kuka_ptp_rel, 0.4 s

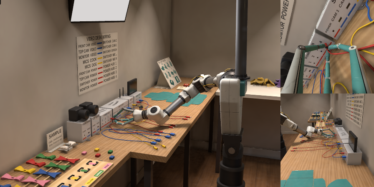R joints 75 55 -113 89 -34 -43 -50, 792 -299 40, 97 0 -24, -24 0 -97, 12, tips 0 -14 199, 8 7 193, -9 8 192. Torso joints 341. Base. Camera -145 1704 717, 35 -91 -22, -93 -36 0

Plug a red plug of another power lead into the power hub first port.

PTP_REL {A1 0.03, A2 0.17, A3 -0.02, A4 0.31, A5 -0.05, A6 -0.16, A7 -0.06}
GRIP(38.8)
SET_thumb({thumb_x 0.0, thumb_y -22.9, thumb_z 1.1})
SET_index({index_x -0.6, index_y -1.8, index_z 4.4})
SET_middle({middle_x 0.0, middle_y -2.8, middle_z 4.6})
SET_base({forward 0.4, left -0.1, turn_left 0.02})
